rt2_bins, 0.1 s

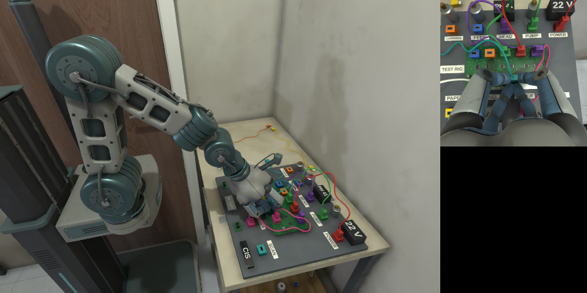R 497 -181 51, 51 -1 -86, -63 -69 -37, 8, tips 0 -19 156, 20 0 157, 0 9 153, -10 0 153. Base. Camera 295 -598 562, 14 82 -56, 98 -20 -5

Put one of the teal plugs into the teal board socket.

0 128 128 128 128 128 128 255 128 128 128 128 128 128 128 128 128 128 128 128 128 128 128
